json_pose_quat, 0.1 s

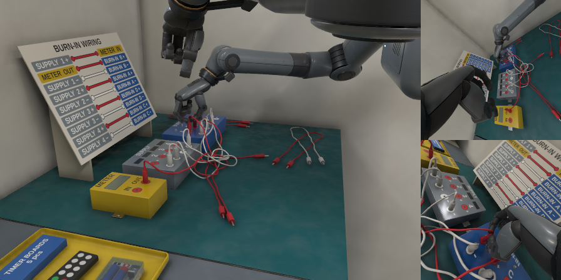R 618 -252 80, 4 3 -100, 87 49 5, 0, tips 17 37 106, 25 55 109, 6 44 68, -13 40 61. L 501 100 293, 17 -1 -99, -48 87 -9, 7, tips 17 -30 108, 25 -63 109, 6 -44 75, -13 -40 66. Base. Camera 252 762 424, 26 -90 -35, -96 -28 0
{"right": {"position": [0.618, -0.252, 0.080], "rotation": [0.009, 0.505, 0.863, 0.025], "gripper": 0.000, "thumb": [0.017, 0.037, 0.106], "index": [0.025, 0.055, 0.109], "middle": [0.006, 0.044, 0.068], "ring": [-0.013, 0.040, 0.061]}, "left": {"position": [0.501, 0.100, 0.293], "rotation": [0.082, -0.249, 0.965, -0.026], "gripper": 0.007, "thumb": [0.017, -0.030, 0.108], "index": [0.025, -0.063, 0.109], "middle": [0.006, -0.044, 0.075], "ring": [-0.013, -0.040, 0.066]}, "base": [0.000, 0.000, 0.000]}

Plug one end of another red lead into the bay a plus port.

{"right": {"position": [0.617, -0.253, 0.065], "rotation": [0.005, 0.505, 0.863, 0.022], "thumb": [0.018, 0.041, 0.105], "index": [0.025, 0.051, 0.107], "middle": [0.006, 0.044, 0.065], "ring": [-0.013, 0.041, 0.058]}, "left": {"position": [0.502, 0.099, 0.293], "rotation": [0.081, -0.249, 0.965, -0.025], "index": [0.026, -0.063, 0.109], "ring": [-0.013, -0.041, 0.066]}}
